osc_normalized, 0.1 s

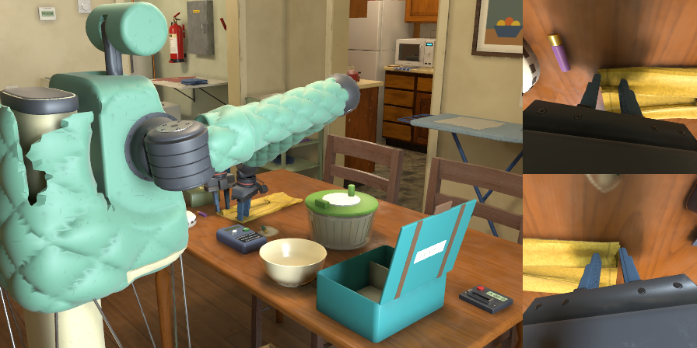R 626 255 27, -1 14 -99, -94 -35 -4, 31. L 617 367 27, 1 -14 -99, 98 -21 4, 30. Base. Camera -498 -1190 720, 62 74 -28, 76 -64 -1

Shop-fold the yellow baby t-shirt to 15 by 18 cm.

[-0.002, 0.003, -0.024, 0.000, 0.000, 0.000, 0.45, 0.000, 0.002, -0.020, 0.000, 0.000, 0.000, 0.45, 0.000, 0.000, 0.000]
